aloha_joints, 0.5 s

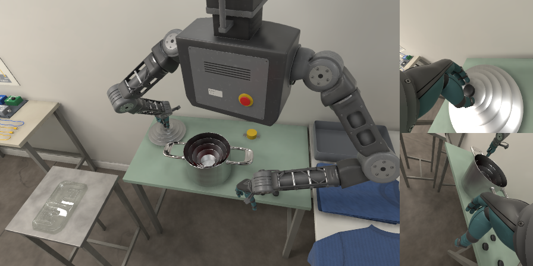R joints -17 48 -105 115 -53 -57 58, -142 -95 151, -7 -15 -99, 46 87 -17, 79, tips 15 0 124, 21 93 125, 4 94 126, -12 94 122. L joints -49 42 3 95 -11 -42 104, 181 562 81, 0 -1 -100, -46 -89 1, 41, tips 15 -19 124, 24 -75 125, 6 -75 125, -10 -40 66. Torso joints 622. Base. Camera -692 -292 1171, 58 40 -71, 47 -87 -11
[-0.856, 0.737, 0.049, 1.664, -0.199, -0.740, 1.807, 0.43, 0.015, -0.019, 0.124, 0.024, -0.075, 0.125, 0.006, -0.075, 0.125, -0.010, -0.040, 0.066, -0.292, 0.831, -1.827, 2.003, -0.919, -0.996, 1.012, 0.82, 0.015, 0.000, 0.124, 0.021, 0.093, 0.125, 0.004, 0.094, 0.126, -0.012, 0.094, 0.122, 0.622, 0.000, 0.000, 0.000]

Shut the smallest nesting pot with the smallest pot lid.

[-0.428, 0.398, 0.242, 1.506, -0.054, -1.540, 2.183, 0.43, 0.015, -0.018, 0.124, 0.024, -0.075, 0.125, 0.006, -0.076, 0.125, -0.010, -0.041, 0.065, -0.292, 0.831, -1.827, 2.004, -0.919, -0.995, 1.012, 0.82, 0.015, 0.000, 0.124, 0.021, 0.093, 0.125, 0.004, 0.094, 0.126, -0.012, 0.094, 0.122, 0.622, 0.000, 0.000, 0.000]
